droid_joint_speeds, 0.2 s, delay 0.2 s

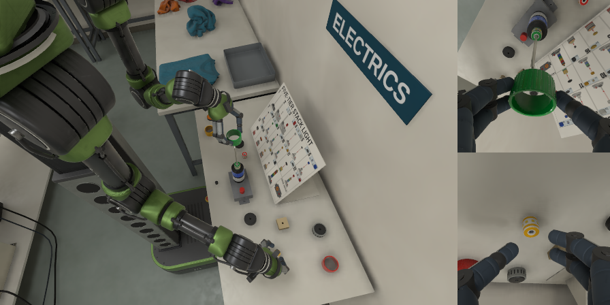R joints 37 -16 97 11 -39 -154, 407 -373 66, 34 31 -89, -53 84 8, 34, tips 0 -26 145, 12 25 147, -12 25 147. L joints -54 -9 136 -40 -103 -96, 350 -30 323, 23 -33 -92, 77 64 -4, 43, tips 0 31 145, 12 -30 147, -12 -30 146. Torso joints 740. Base. Camera 301 -519 947, 3 56 -83, 98 -19 -9

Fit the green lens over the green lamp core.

[0.00, 0.00, -0.01, 0.00, 0.00, 0.00, 0.73, 0.000, 0.000, 0.000, 0.000, 0.000, 0.000, 0.000, 0.000, 0.000, 0.00, 0.00, 0.00, 0.01, 0.00, 0.01, 0.77, 0.000, 0.000, 0.000, 0.000, 0.000, 0.000, 0.000, 0.000, 0.000, 0.000, 0.000, 0.000, 0.00]
